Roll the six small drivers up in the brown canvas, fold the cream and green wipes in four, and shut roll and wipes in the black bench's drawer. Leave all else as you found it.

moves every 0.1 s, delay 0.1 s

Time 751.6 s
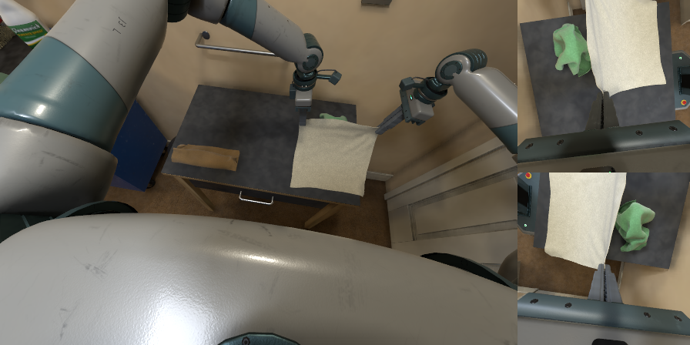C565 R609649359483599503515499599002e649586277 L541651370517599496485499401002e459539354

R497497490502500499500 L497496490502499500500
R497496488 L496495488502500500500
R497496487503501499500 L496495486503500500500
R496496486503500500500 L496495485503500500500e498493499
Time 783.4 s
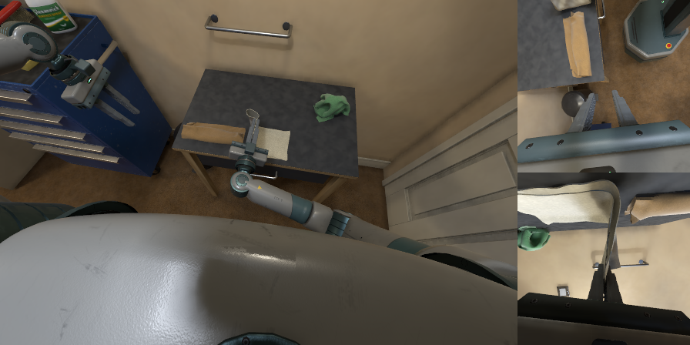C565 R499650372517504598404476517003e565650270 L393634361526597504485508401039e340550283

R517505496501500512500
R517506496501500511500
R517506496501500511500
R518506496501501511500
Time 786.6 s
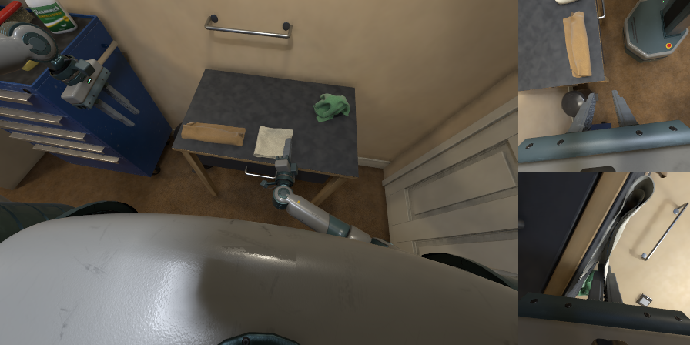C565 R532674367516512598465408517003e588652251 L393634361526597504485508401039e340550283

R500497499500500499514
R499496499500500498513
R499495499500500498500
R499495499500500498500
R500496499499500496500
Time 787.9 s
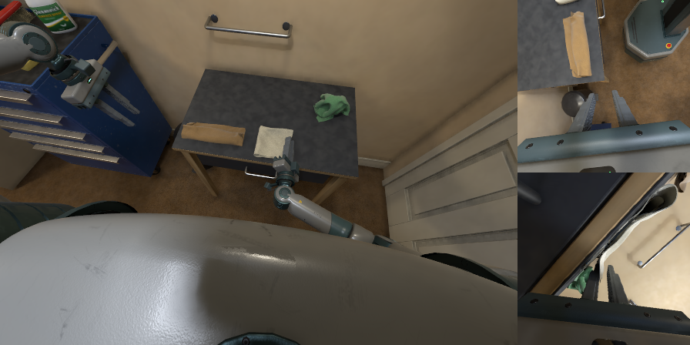C565 R533673367516512598443420519016e591651253 L393634361526597504485508401039e340550283

R521493496497498484503
R522492496498499487500
R521492496498499490500
R517492498498500498500
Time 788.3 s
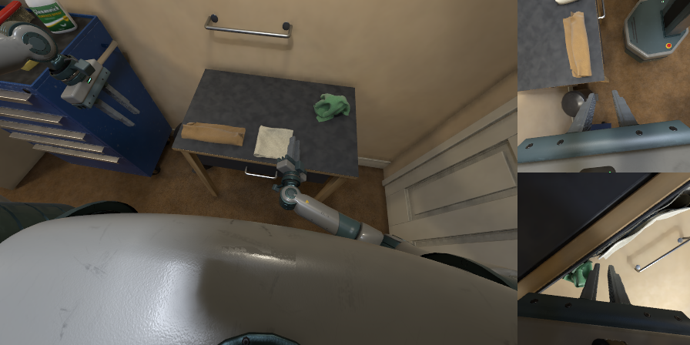C565 R539671366516512598428433520019e598649253 L393634361526597504485508401039e340550283

R516491500497502505504
R517488502495503512500
R520487503493504517503
R523485504492505519500
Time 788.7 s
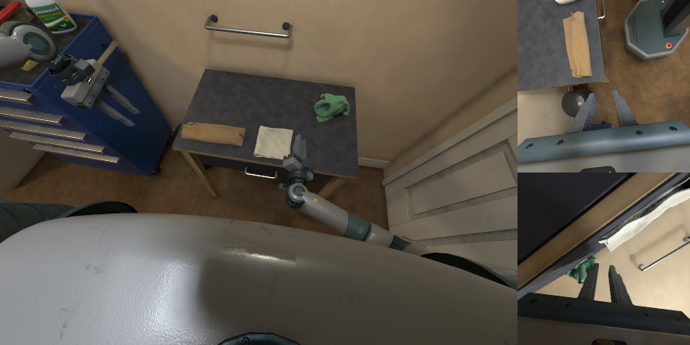C565 R545668366517518597433430525026e603647252 L393634361526597504485508401039e340550283

R523484504492505521503e517491504
R524484505492506520500
R525484507491506520504
R526486511490507519500
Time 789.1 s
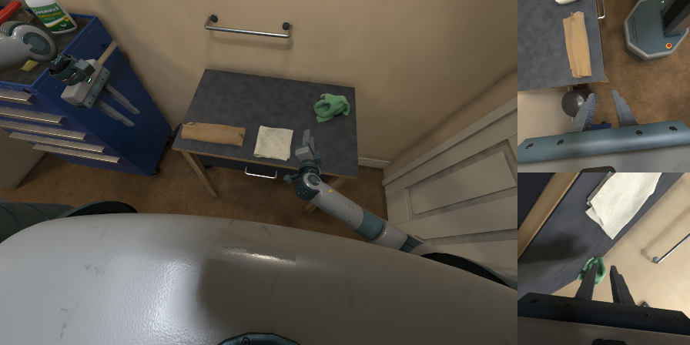C565 R553663368517531593453419536033e609644253 L393634361526597504485508401039e340550283

R527487513488507518503
R527489516486507516500
R528490519485508515500
R528492521485508514500
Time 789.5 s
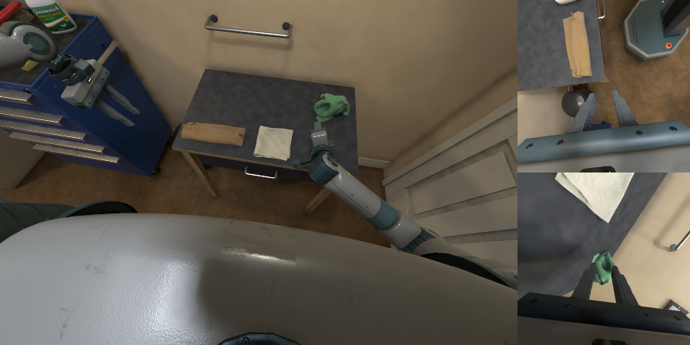C565 R560659372517546587471418549036e612641257 L393634361526597504485508401039e340550283

R528492521484509514506
R528492521484508514500
R528491521484508514503
R528491520484508514500
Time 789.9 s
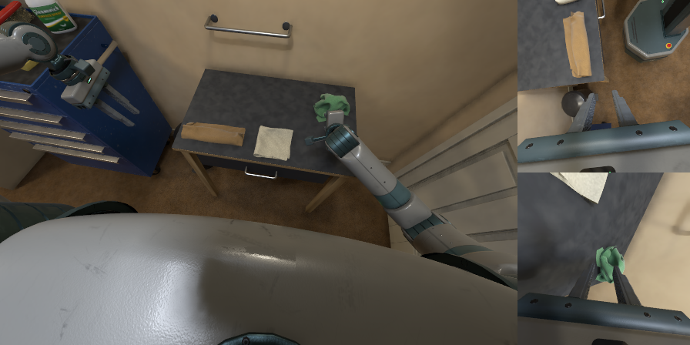C565 R571657381515566574492426567045e615634270 L392634361526597504485508401039e340550283

R526491520484508514500
R522493516486507512500
R516494512490506509500
R510496506494503505500
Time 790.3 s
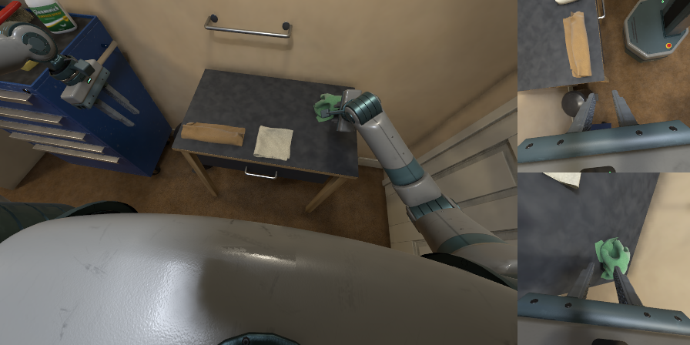C565 R579654387510579560509439579045e616628280 L392634361526597504485508401039e340550283

hold
hold
hold
R501499499
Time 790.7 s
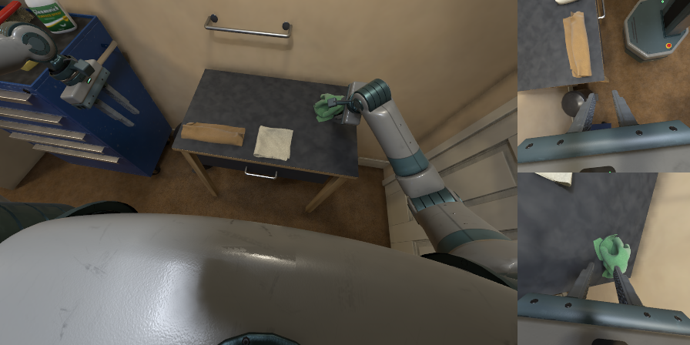C565 R581654389509582557512443581045e616627281 L392634361526597504485508401039e340550283

hold
R500499500500498500500
R498500502499495498500
R497502505497490496500
R495503508496485494500
R494504510495482493496
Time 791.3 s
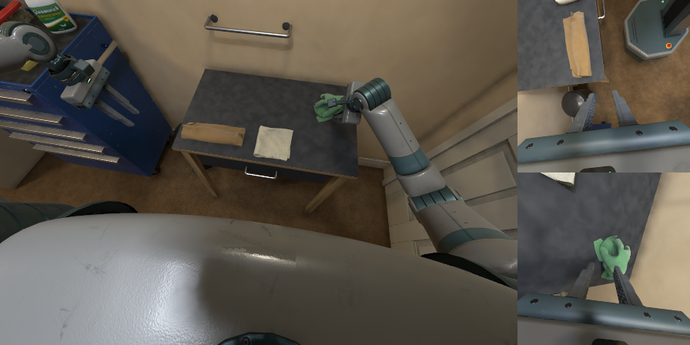C565 R580654390507583556504444583045e617625284 L392634361526597504485508401039e340550283

R493504510495480493500
R493504510495480493500
R492504509495479493500
R492504509494479493497
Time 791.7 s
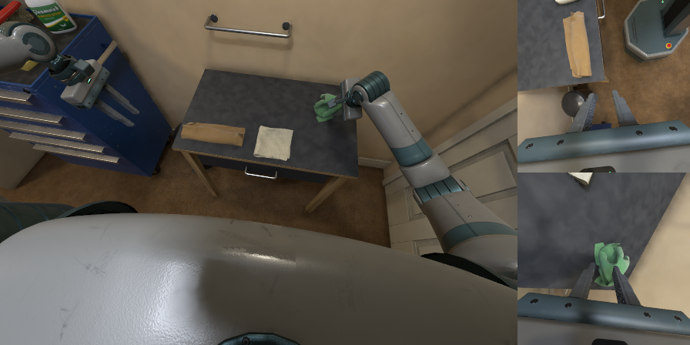C565 R577656393502586551481450584041e618620289 L392634361526597504485508401039e340550283

R492504510494480493500
R493504510495480493500
R493504510495480493500
R493504509495479492496
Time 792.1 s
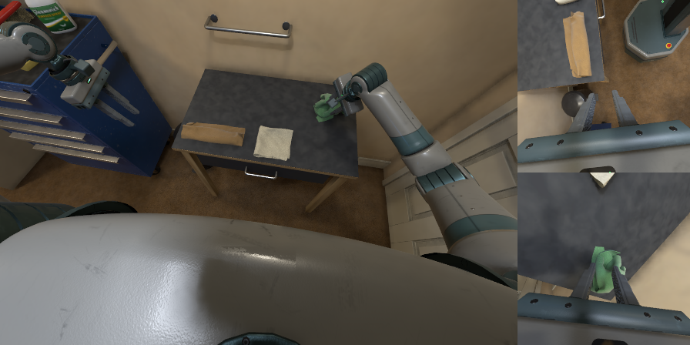C565 R574658397498589546456458580038e618615295 L392634361526597504485508401039e340550282

R493503510495479492500
R493504509494479492500
R493504509494480493500
R494503510495480493496
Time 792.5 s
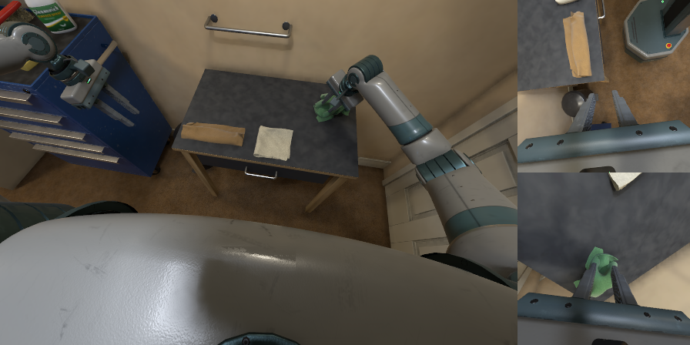C565 R572659400497592540437467570034e616611300 L392634361526597504485508401039e339550282

R494504509495480493500
R494504509495480493500
R494503509495480492500
R494503510495480492497
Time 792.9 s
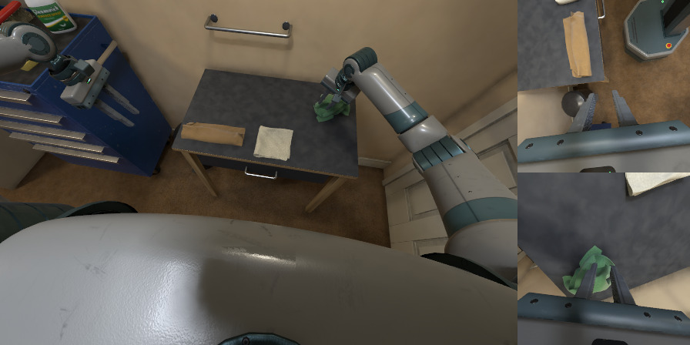C565 R569661404496595532418479553030e611605308 L392634361526597504485508401039e339550282

R494503510495479492500
R494504510494479492500
R494504509494479493500
R495503509495480493496
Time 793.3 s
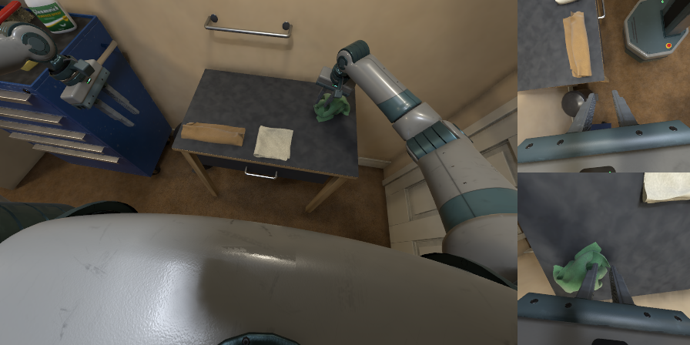C565 R567663408498597525406490532027e605600315 L392634360526597504485508401039e340550282

R495503509495480493500
R496503508496482493500
R496502507496485494500
R498501504497490496500
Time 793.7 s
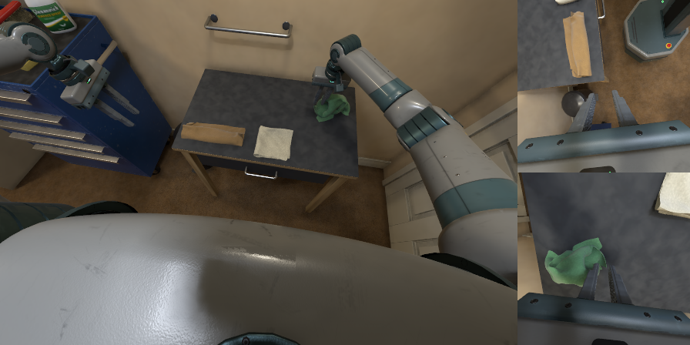C565 R565665411501598519400499510023e598596321 L392634360526597504485508401039e340550282

hold
R500499500500498499500
hold
hold
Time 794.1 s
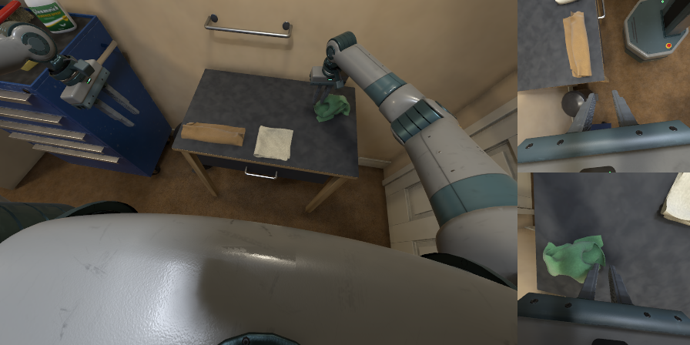C565 R565665412503599517400502503023e596594322 L393634360526597504485508401039e340550282

hold
hold
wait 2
R500501498500499497500
R500502498500497494497
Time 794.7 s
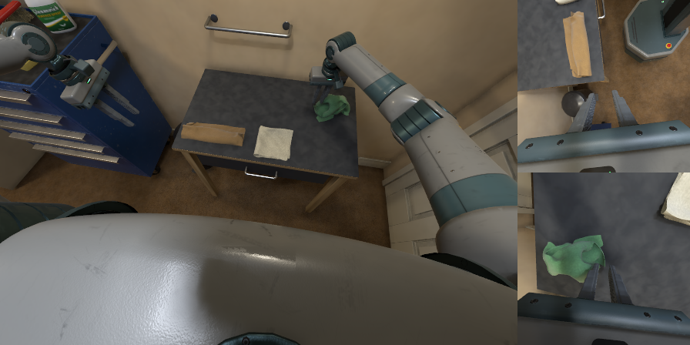C565 R565665412503598517400503503023e596594322 L392634360526597504485508401039e340550282

R499503498500496489500
R499504499499494486500
R498505499499494484500
R498505499499493483500
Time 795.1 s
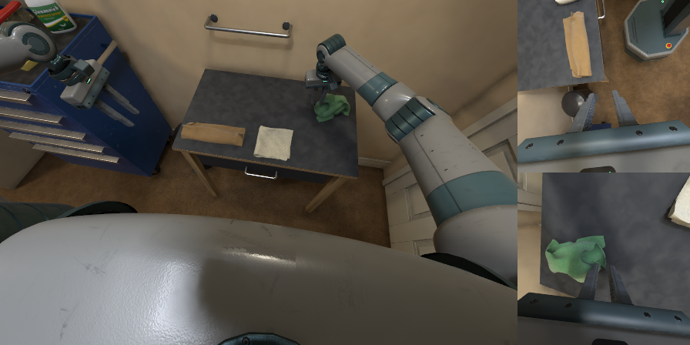C565 R564667412517597517402517497023e591594324 L392634360526597504485508401039e340550282

R499505499500493483500
R500506499500493485500
R502509499500495488497
R504512500
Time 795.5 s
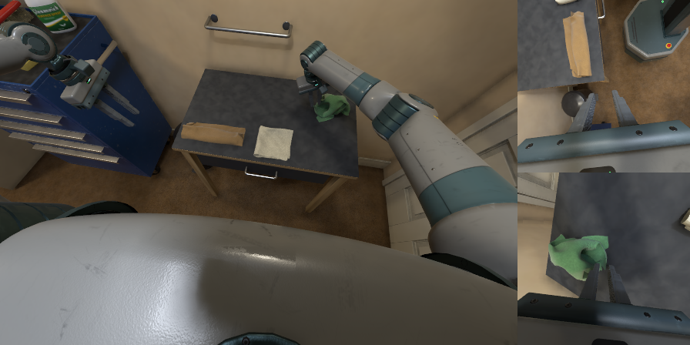C565 R564669412532593518407535489017e584594326 L393634360526597504485508401039e340550282

R506514501500499496500
R506514502
R506514502
R506513502
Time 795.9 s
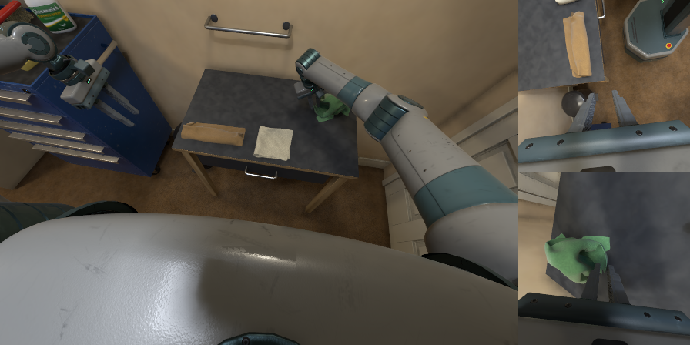C565 R565674413535592518408538489017e581595326 L393634360526597504485508401039e340550282

R505511501
R504507500
R503504499
hold
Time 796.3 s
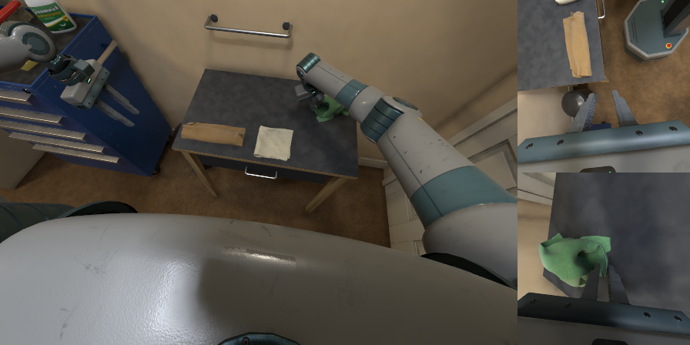C565 R567678414536592518408538489017e579596326 L393634360526597504485508401039e340550282

R501500499
hold
hold
R500499499500500500497
hold
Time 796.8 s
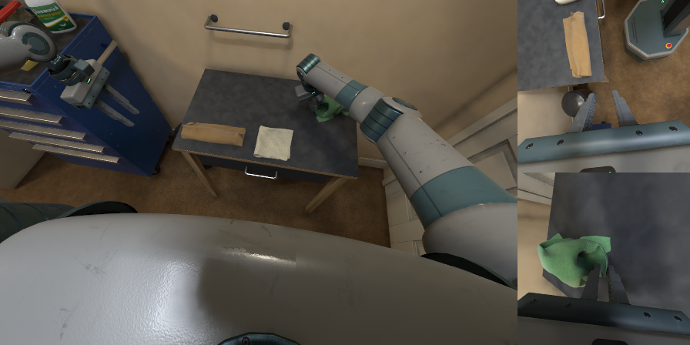C565 R567678414536592519408538489016e579596326 L393634360526597504485508401039e340550282

hold
hold
R501498498500500501495
hold
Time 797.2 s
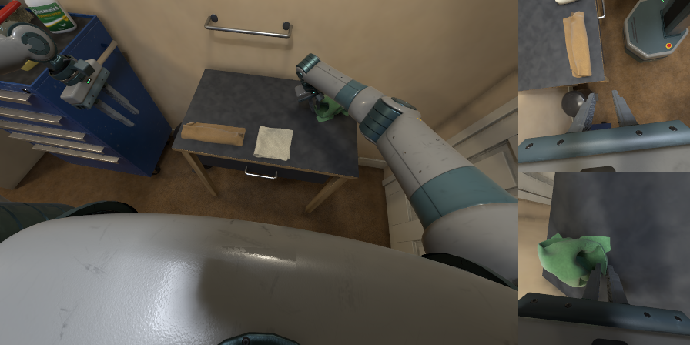C565 R567678414535592518408538488008e579596326 L393634360526597504485508401039e340550282

hold
R500499499
hold
R499499499
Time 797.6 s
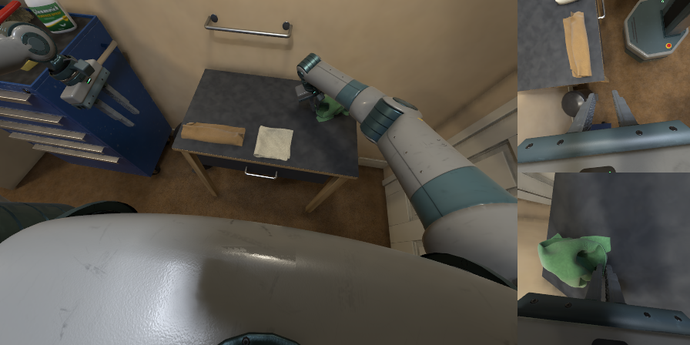C565 R567678414535592518408537488008e579596326 L393634360526597504485508401039e340550282

R500498498500500500497
R500498498
hold
R500499499500500500504
R500499499500500500495
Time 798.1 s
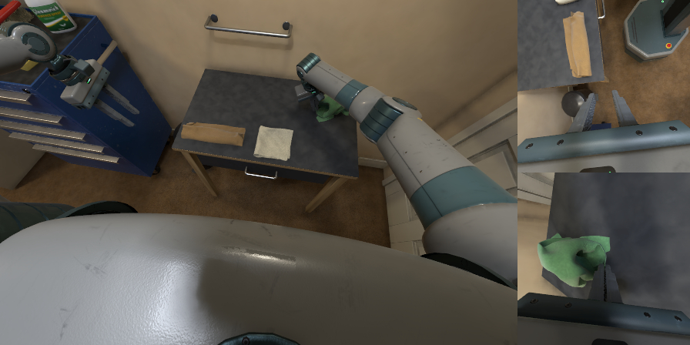C565 R566678414535592518408537488002e579596326 L393634360526597504485508401039e340550282

hold
hold
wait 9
R501498498
hold
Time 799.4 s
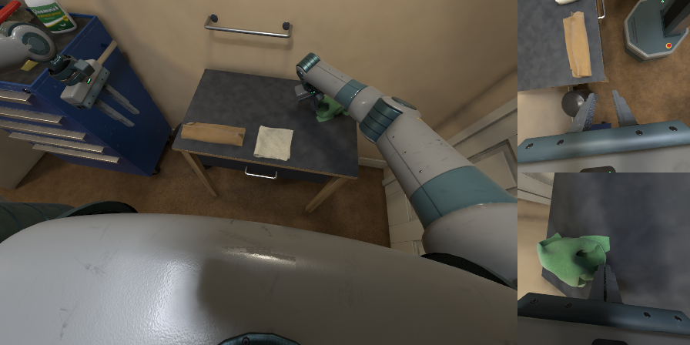C565 R566678414535592518408537488002e579596326 L393634360526597504485508401039e340550282

hold
hold
R500492498501500500500 L507499499500500498500
R500484497 L514499499499499495500
R500474497502500500500 L523498499499498492500
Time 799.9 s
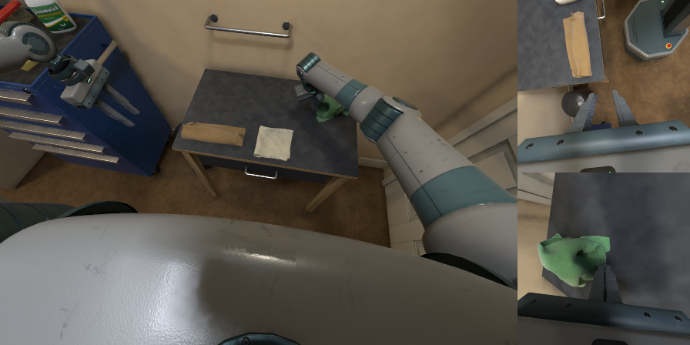C565 R566677414535592518408537488002e579596326 L393634360526596504485508401039e340550282

R500467496502500501500 L529498499498498489500
R500462496503500501500 L533498500498498487500
R499461495503501501500 L534498500498497487500
R500461495504501501500 L535497500498497487500
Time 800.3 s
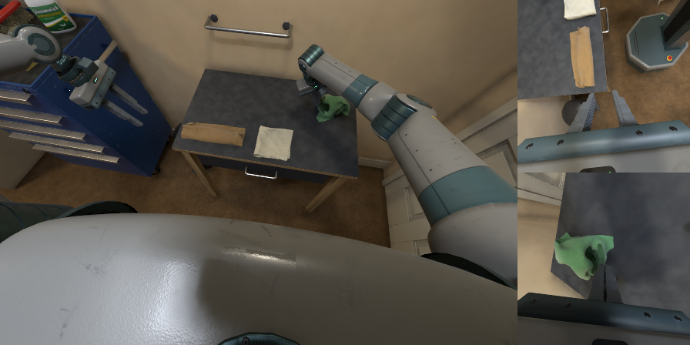C565 R566668413534591521408537489002e586593326 L402634361537593502488507401039e340550284

R500461494505501502500 L535497500498497487500
R501460494506501502500 L535497500498497486500
R501461493507501503500 L534497500498497486500
R501461493507501503500 L534497500498497486500
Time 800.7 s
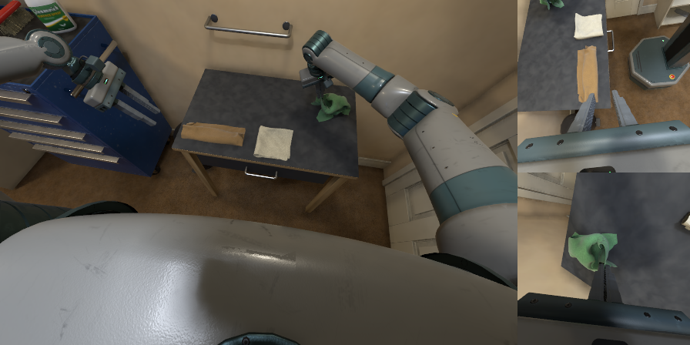C565 R566655412533591526407536492002e594590325 L413633361551586502492506400039e341551287

R501461493507501503500 L534497500498498486500e504501513
R501461494507501502500 L534497500498498487500
R501461494508501502500 L534497501498497487500
R502461493508501502500 L535497500498497487500
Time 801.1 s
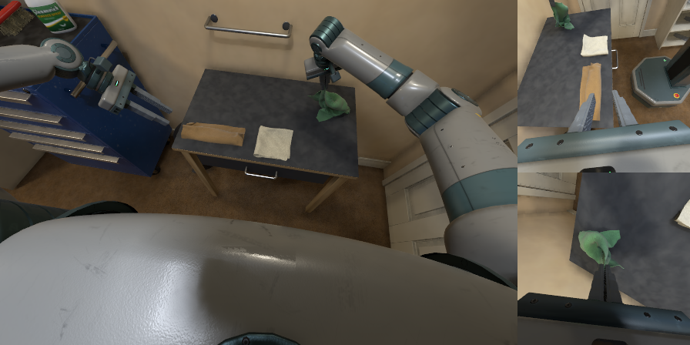C565 R566640409530589535406534497002e603586323 L426633362565576501496504400039e343552291

R501461493508501503500 L537497499498497486500
R501461492508501503500 L539496499499497486500
R500461492507501503500 L540497498499497487500
R500461491507501502500 L541498498500497487500
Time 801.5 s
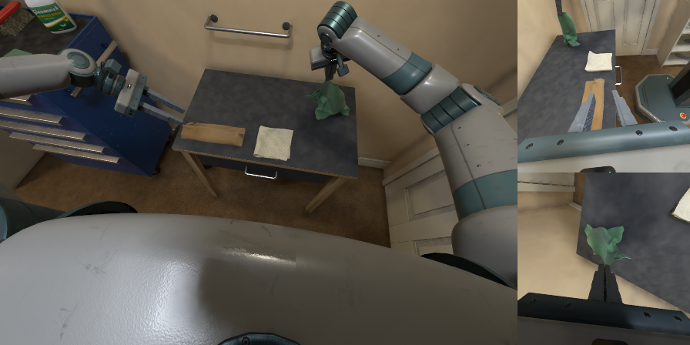C565 R566629408528586542405531500002e608583321 L436632362575566501500502400039e344554294

R499461490507501502500 L542498498500497488500e508510515
R499462489508501502500 L541498497500496488500
R499462489508501503500 L541498497500496489500
R498462488508501503500 L541499496500496489500e508524510
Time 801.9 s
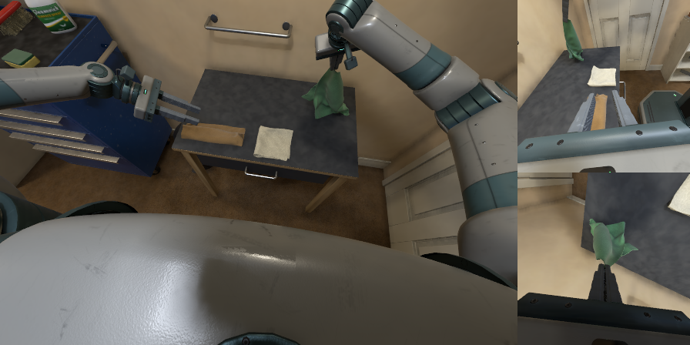C565 R565614404526582550404528504002e613579320 L452632362584553505504502400039e347558299

R498462488507501502500 L541499496501497490500e508529508
R498462488507501502500 L540500496501497490500e508533506
R498462488507501502500 L540499496501496491500e509534505
R498462487508501503500 L540499495501496491500e510536504
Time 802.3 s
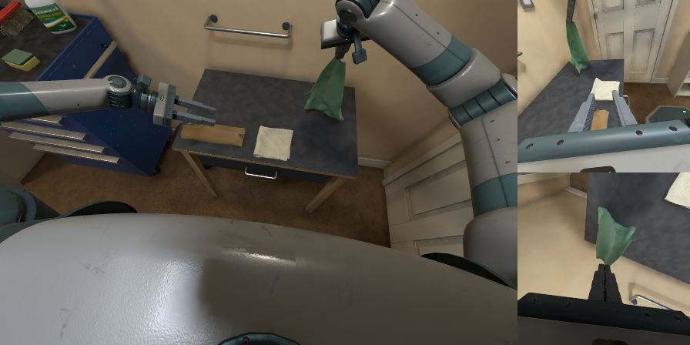C565 R564603401525579556403525507002e616576319 L464632361589544507508501400039e349565301

R498462487508501503500e508482500 L540499495502496491500e512537504
R497462486508501503500e511471499 L540499495502497491500e513540503
R497463484507501502500e513461499 L540499496502496491500e515542502
R495465481507501502500e514456498 L540499496501496491500e517544501
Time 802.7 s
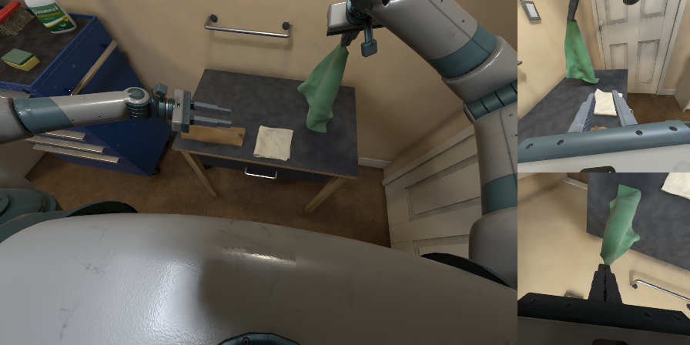C565 R563590397523574563403521510002e619570319 L477632360593535512512502401039e352577303

R494468478506501502500e513454496 L540500495501496491500e519546499
R492472474505501502500e511454495 L540500495501497491500e521547498
R490475472505500502500e509454495 L540500496501496491500e524548497
R490478470504500502500e507455494 L539499496501496491500
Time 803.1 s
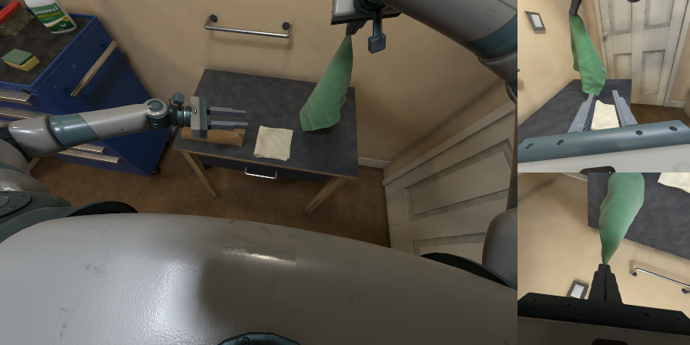C565 R561579391522569569403519513002e623555318 L491632359596525516516501401039e358592303

R489479469504500502500e504454494 L539499496502496491500
R489479468503501502500e501452494 L539499496502496491500
R489480469503501502500e498453494 L538500496501497491500
R491483473503501501500e497461495 L532500496501497493500
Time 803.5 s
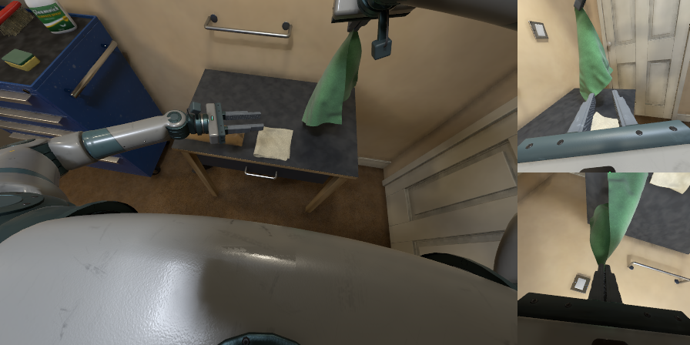C565 R556571380521565573402516514002e625535315 L505633358597513520520501402039e369609302

R493487479e498471496 L524499497501497495500
R497492487501500501500e497484497 L515499497500498497500
hold
hold
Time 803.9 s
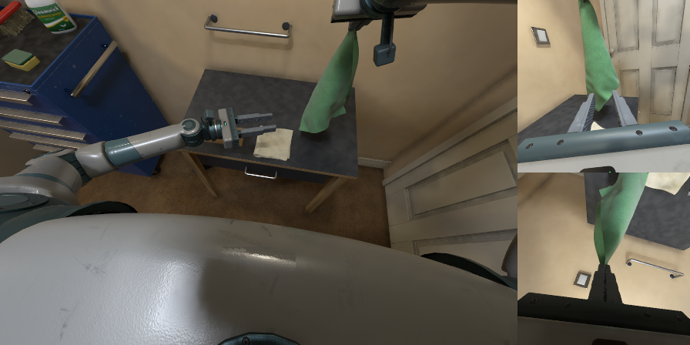C565 R554568373521563574402514515002e624527314 L513633357597507523523500403039e374615301

hold
R500499499
hold
hold
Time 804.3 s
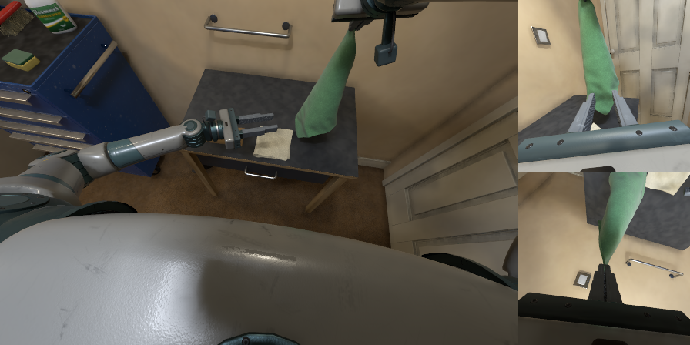C565 R554568373520564574402514515002e624527314 L513633357597507523523500403039e374616301

hold
hold
hold
hold
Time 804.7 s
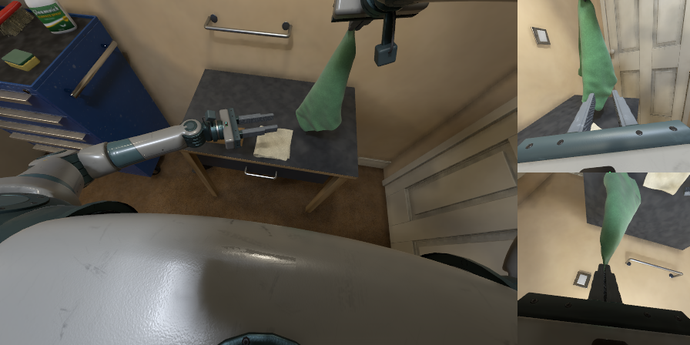C565 R554568373520564574402514515002e624527314 L513633357597507523523500403039e374616301

hold
hold
hold
hold
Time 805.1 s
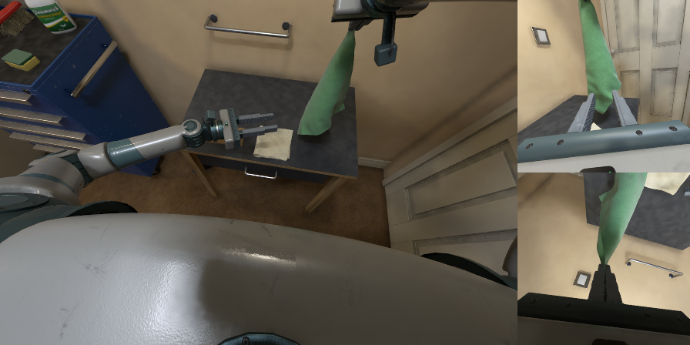C565 R554568373520564574402514515002e624527314 L513633357597507523523500403039e374615301

hold
hold
hold
hold
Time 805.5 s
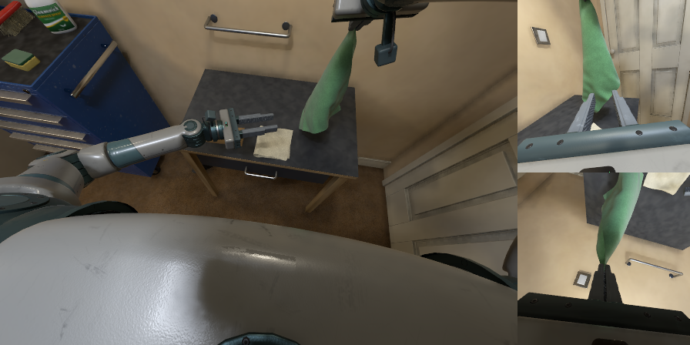C565 R554568373520564574402514515002e624527314 L513633357597507523523500403039e374615301

hold
hold
hold
hold
